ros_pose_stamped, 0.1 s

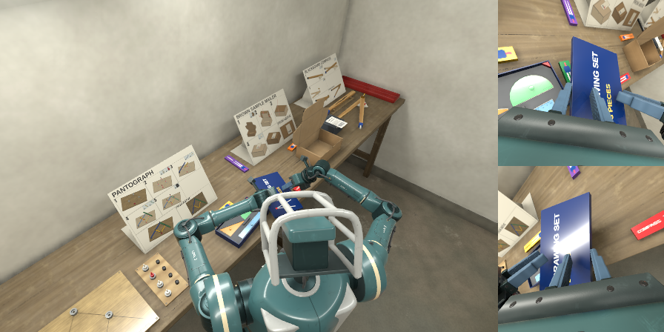R 565 -201 127, 41 47 -78, 30 -88 -37, 35. L 551 -84 124, 68 -30 -67, -7 -94 34, 35. Base. Camera -307 240 1112, 72 -21 -67, -28 -96 0
right_pose: {position: {x: 0.5646, y: -0.2006, z: 0.1266}, orientation: {x: -0.939, y: -0.104, z: -0.243, w: 0.221}}
right_gripper: {position: 0.0353}
left_pose: {position: {x: 0.5509, y: -0.0844, z: 0.1241}, orientation: {x: 0.914, y: 0.029, z: 0.364, w: 0.176}}
left_gripper: {position: 0.0351}
base: {forward: 0.0000, left: 0.0000, turn_left: 0.000}

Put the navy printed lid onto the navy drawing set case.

right_pose: {position: {x: 0.5642, y: -0.1973, z: 0.1270}, orientation: {x: -0.938, y: -0.105, z: -0.242, w: 0.227}}
right_gripper: {position: 0.0344}
left_pose: {position: {x: 0.5505, y: -0.0871, z: 0.1251}, orientation: {x: 0.913, y: 0.027, z: 0.365, w: 0.182}}
left_gripper: {position: 0.0343}
base: {forward: -0.0079, left: 0.0043, turn_left: -0.018}
